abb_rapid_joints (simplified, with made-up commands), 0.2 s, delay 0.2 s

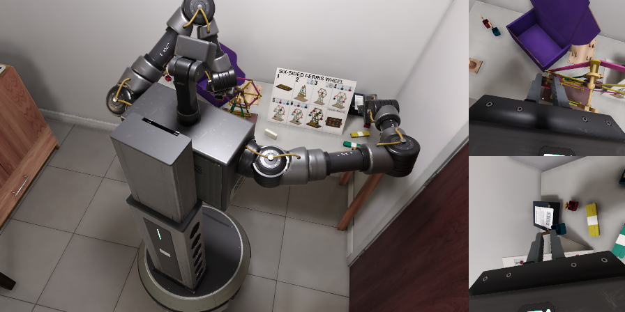R joints 102 61 -113 90 -32 -11 -3, 698 -458 153, 75 11 -66, -56 -44 -71, 14. L joints 130 -12 -124 132 -71 -6 64, 455 120 163, 54 30 -78, 37 -92 -10, 20. Torso joints 559. Base. Camera -501 -404 1174, 54 25 -80, 47 -88 5
T_ROB_R: MoveAbsJ [102.1,61.4,-112.5,90.5,-31.9,-11.4,-3.0], v10, fine, tool0;
T_ROB_R: g_MoveTo 14.4;
T_ROB_L: MoveAbsJ [129.8,-12.1,-124.3,132.3,-71.1,-5.7,64.2], v10, fine, tool0;
T_ROB_L: g_MoveTo 20.5;
Set_torso [558.9];
Set_base [0.0,0.0,0.0];

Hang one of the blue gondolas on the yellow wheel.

T_ROB_R: MoveAbsJ [105.8,66.0,-112.1,106.7,-33.2,-7.3,-8.4], v400, fine, tool0;
T_ROB_R: g_MoveTo 11.7;
T_ROB_L: MoveAbsJ [129.5,-12.3,-124.5,132.3,-71.1,-6.0,64.4], v10, fine, tool0;
T_ROB_L: g_MoveTo 18.2;
Set_torso [560.8];
